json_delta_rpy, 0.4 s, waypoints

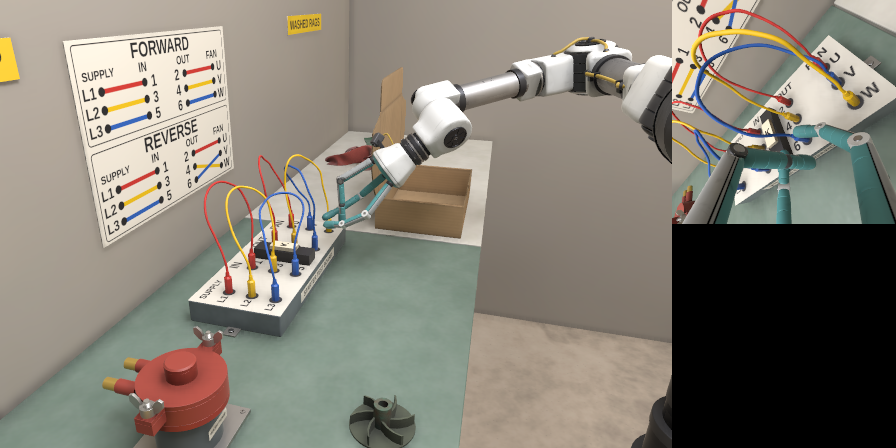R 615 -279 116, 74 28 -61, -57 -21 -79, 37, tips 0 34 176, 18 10 200, -18 10 200. Base. Camera 313 638 514, 27 -88 -40, -96 -29 0

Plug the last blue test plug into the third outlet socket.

{"arm": {"position": {"x": -88.6, "y": 9.8, "z": 13.5}, "rotation": {"roll": -2.2, "pitch": 6.4, "yaw": -8.7}, "grip": 0.19, "thumb": {"thumb_x": 0.0, "thumb_y": -6.2, "thumb_z": 4.6}, "index": {"index_x": -0.1, "index_y": 0.0, "index_z": 0.0}, "middle": {"middle_x": -0.2, "middle_y": 0.2, "middle_z": 0.1}}, "base": {"forward": 0.0, "left": 0.5, "turn_left": 0.0}}
